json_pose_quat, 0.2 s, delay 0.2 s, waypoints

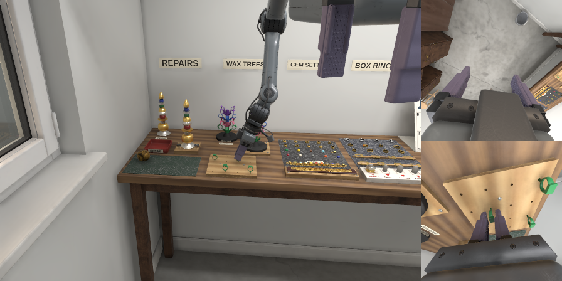R 96 -444 30, 35 -13 -93, 35 94 1, 18. L 292 448 562, 0 0 -100, 0 -100 0, 94. Base. Camera 514 715 628, -23 -89 -39, -97 25 -1
{"right": {"position": [0.096, -0.444, 0.030], "rotation": [0.188, 0.174, 0.966, -0.031], "gripper": 0.018}, "left": {"position": [0.292, 0.448, 0.562], "rotation": [0.000, -1.000, 0.001, 0.000], "gripper": 0.094}, "base": [0.000, 0.000, 0.000]}

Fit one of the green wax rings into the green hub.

{"right": {"position": [0.096, -0.444, 0.033], "rotation": [0.185, 0.181, 0.966, -0.028], "gripper": 0.009}}
